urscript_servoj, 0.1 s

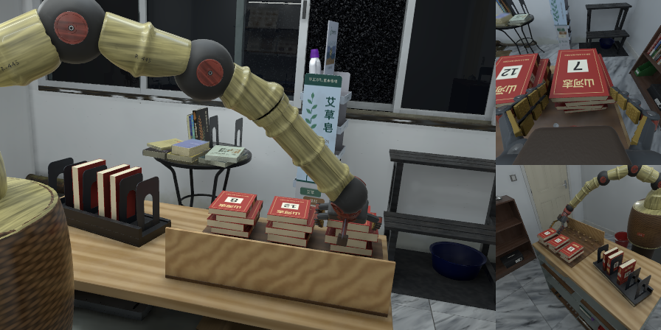R joints 63 63 32 39 82 44 -121, 598 -693 107, 82 -8 -57, -10 -100 0, 128. Torso joints 404. Base. Camera -595 -602 588, 95 15 -27, 17 -98 5
servoj([1.1012, 1.1009, 0.5570, 0.6770, 1.4321, 0.7752, -2.1047])
rq_move(9)
set_torso([0.404])
set_base([0.000, 0.000, 0.0000])

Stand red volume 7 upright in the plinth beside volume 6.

servoj([1.1014, 1.1055, 0.5523, 0.6742, 1.4283, 0.7750, -2.0994])
rq_move(86)
set_base([0.000, 0.000, -0.0001])
